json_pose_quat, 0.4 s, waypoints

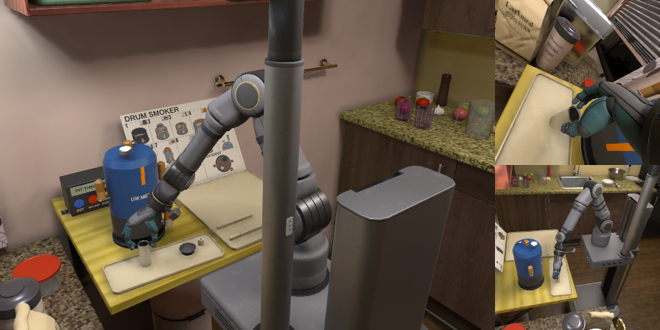R 400 229 70, 0 0 -100, 50 86 0, 39, tips 13 13 105, 20 65 106, 6 65 106. Base. Camera -489 519 718, 74 -52 -43, -57 -82 0
{"arm": {"position": [0.400, 0.229, 0.070], "rotation": [0.003, -0.261, -0.965, -0.002], "gripper": 0.039, "thumb": [0.013, 0.013, 0.105], "index": [0.020, 0.065, 0.106], "middle": [0.006, 0.065, 0.106]}, "base": [0.000, 0.000, 0.000]}

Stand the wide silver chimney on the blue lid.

{"arm": {"position": [0.400, 0.229, 0.064], "rotation": [0.002, -0.261, -0.965, -0.002], "gripper": 0.038, "thumb": [0.013, 0.016, 0.105], "index": [0.020, 0.064, 0.106], "middle": [0.006, 0.064, 0.106]}}
